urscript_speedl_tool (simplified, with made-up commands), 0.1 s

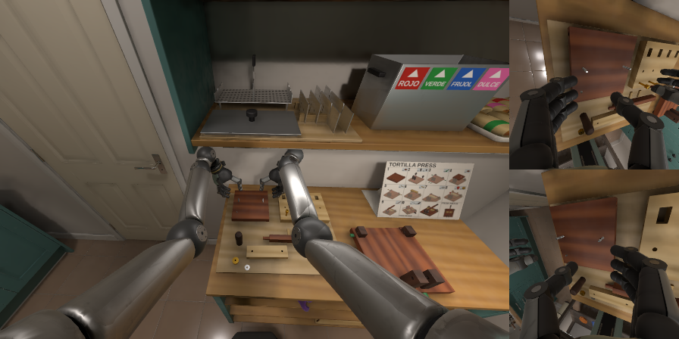R 68 631 562, -40 92 1, 92 40 -1, 50, tips 0 -35 145, 23 33 147, 0 33 147, -23 33 146. L -104 632 564, 41 91 -1, 91 -41 -1, 50, tips 0 35 145, 23 -33 146, 0 -32 147, -23 -33 147. Base. Head 0 41. Camera 793, 0 66 75, 100 0 0

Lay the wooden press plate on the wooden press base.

right: speedl(in_tool([-0.002, 0.053, 0.104, 0.00, 0.00, 0.00]), a=5)
right: rq_move(154)
right: set_thumb([0.000, 0.000, 0.000])
right: set_index([0.000, 0.000, 0.000])
right: set_middle([0.000, 0.000, 0.000])
right: set_ring([0.000, 0.000, 0.000])
left: speedl(in_tool([0.002, -0.056, 0.111, 0.00, 0.00, 0.00]), a=5)
left: rq_move(154)
left: set_thumb([0.000, 0.000, 0.000])
left: set_index([0.000, 0.000, 0.000])
left: set_middle([0.000, 0.000, 0.000])
left: set_ring([0.000, 0.000, 0.000])
set_base([0.000, 0.000, 0.00])
set_head([0.00, 0.00])
